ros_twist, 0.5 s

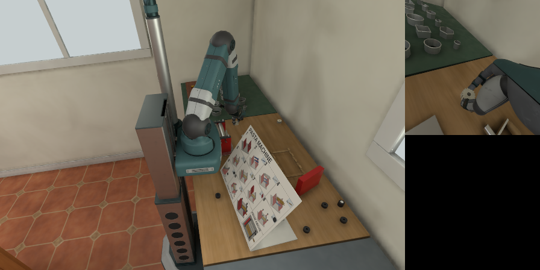R 295 400 66, -16 24 -96, 82 57 0, 11, tips 15 28 124, 16 64 125, 7 45 63. Base. Camera 89 -711 865, -1 78 -62, 100 -5 -8

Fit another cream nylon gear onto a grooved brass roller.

twist: {linear: {x: -0.051, y: 0.010, z: 0.079}, angular: {x: -0.42, y: 0.19, z: 0.22}}
gripper: {position: 0.000}
thumb: {thumb_x: 0.000, thumb_y: 0.000, thumb_z: 0.000}
index: {index_x: 0.000, index_y: 0.000, index_z: 0.000}
middle: {middle_x: 0.000, middle_y: 0.000, middle_z: 0.000}
cmd_vel: {linear: {x: 0.000, y: 0.000}, angular: {z: 0.000}}
